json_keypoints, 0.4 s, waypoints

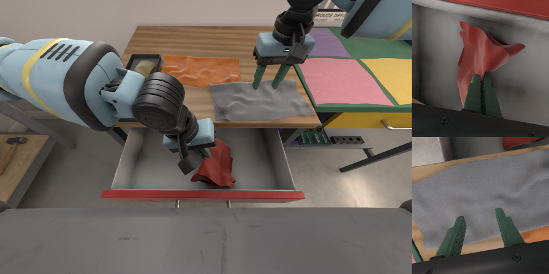R 565 -172 849, 0 1 -100, -7 100 1, 47. L 390 2 756, -2 -34 -94, 1 94 -34, 3. Base. Head 0 60. Camera 230 0 1124, 50 0 -87, 0 -100 0
{"right": {"points": [564.5, -173.2, 969.3, 567.3, -205.1, 848.9, 562.4, -138.7, 849.7]}, "left": {"points": [392.5, 43.1, 868.6, 389.9, 12.9, 752.0, 389.7, -8.9, 759.9]}, "base": [0.0, 0.0, 0.000], "head": [-0.002, 1.046]}

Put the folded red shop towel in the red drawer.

{"right": {"points": [563.9, -173.1, 969.9, 567.2, -205.1, 849.6, 562.1, -138.7, 850.2]}, "left": {"points": [389.7, 102.8, 828.6, 389.0, 52.7, 719.1, 388.9, 35.3, 728.9]}, "base": [0.4, 0.0, 0.000], "head": [-0.002, 1.044]}
